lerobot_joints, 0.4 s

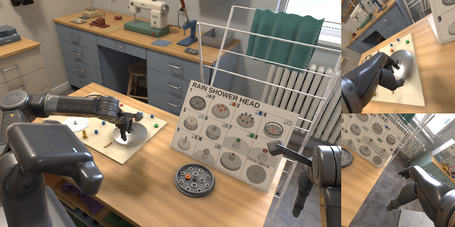R joints 110 49 -58 87 -100 96 -158, 556 -276 256, 0 0 -100, 97 24 0, 96, tips 15 -12 123, 21 106 124, 4 106 125, -13 107 122, -28 104 102. L joints 126 70 -107 120 65 -88 84, 480 354 75, -1 0 -100, -83 -56 1, 18, tips 15 -24 124, 15 -71 126, 7 -43 74, -10 -40 66, -21 -39 59. Torso joints 189. Base. Camera 61 -323 748, 57 58 -58, 73 -68 3
{"right_j1.pos": 109.9, "right_j2.pos": 49.0, "right_j3.pos": -58.5, "right_j4.pos": 87.5, "right_j5.pos": -100.0, "right_j6.pos": 96.4, "right_j7.pos": -157.5, "right_grip.pos": 100, "right_thumb_x.pos": 14.9, "right_thumb_y.pos": -12.0, "right_thumb_z.pos": 123.1, "right_index_x.pos": 21.1, "right_index_y.pos": 105.6, "right_index_z.pos": 124.2, "right_middle_x.pos": 4.0, "right_middle_y.pos": 106.3, "right_middle_z.pos": 125.3, "right_ring_x.pos": -12.5, "right_ring_y.pos": 106.7, "right_ring_z.pos": 121.6, "right_little_x.pos": -28.1, "right_little_y.pos": 104.3, "right_little_z.pos": 102.2, "left_j1.pos": 125.6, "left_j2.pos": 69.7, "left_j3.pos": -107.3, "left_j4.pos": 120.3, "left_j5.pos": 65.3, "left_j6.pos": -88.2, "left_j7.pos": 83.5, "left_grip.pos": 19, "left_thumb_x.pos": 14.7, "left_thumb_y.pos": -23.9, "left_thumb_z.pos": 123.9, "left_index_x.pos": 15.0, "left_index_y.pos": -70.9, "left_index_z.pos": 125.5, "left_middle_x.pos": 6.5, "left_middle_y.pos": -43.3, "left_middle_z.pos": 74.3, "left_ring_x.pos": -9.5, "left_ring_y.pos": -40.2, "left_ring_z.pos": 66.2, "left_little_x.pos": -21.3, "left_little_y.pos": -39.1, "left_little_z.pos": 59.2, "t1.pos": 189.4, "forward.pos": 0.0, "left.pos": 0.0, "turn_left.pos": 0.0}

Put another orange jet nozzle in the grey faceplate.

{"right_j1.pos": 109.8, "right_j2.pos": 48.9, "right_j3.pos": -58.5, "right_j4.pos": 87.4, "right_j5.pos": -100.1, "right_j6.pos": 96.3, "right_j7.pos": -157.6, "right_grip.pos": 100, "right_thumb_x.pos": 14.9, "right_thumb_y.pos": -12.0, "right_thumb_z.pos": 123.1, "right_index_x.pos": 21.1, "right_index_y.pos": 105.6, "right_index_z.pos": 124.3, "right_middle_x.pos": 3.9, "right_middle_y.pos": 106.3, "right_middle_z.pos": 125.3, "right_ring_x.pos": -12.6, "right_ring_y.pos": 106.7, "right_ring_z.pos": 121.6, "right_little_x.pos": -28.2, "right_little_y.pos": 104.3, "right_little_z.pos": 102.2, "left_j1.pos": 125.2, "left_j2.pos": 86.4, "left_j3.pos": -104.3, "left_j4.pos": 114.8, "left_j5.pos": 63.5, "left_j6.pos": -83.8, "left_j7.pos": 63.4, "left_grip.pos": 19, "left_thumb_x.pos": 14.6, "left_thumb_y.pos": -23.9, "left_thumb_z.pos": 124.0, "left_index_x.pos": 14.9, "left_index_y.pos": -71.0, "left_index_z.pos": 125.4, "left_middle_x.pos": 6.5, "left_middle_y.pos": -43.3, "left_middle_z.pos": 74.0, "left_ring_x.pos": -9.5, "left_ring_y.pos": -40.2, "left_ring_z.pos": 66.3, "left_little_x.pos": -21.1, "left_little_y.pos": -39.1, "left_little_z.pos": 59.3, "t1.pos": 189.4, "forward.pos": -0.1, "left.pos": -0.1, "turn_left.pos": 0.0}
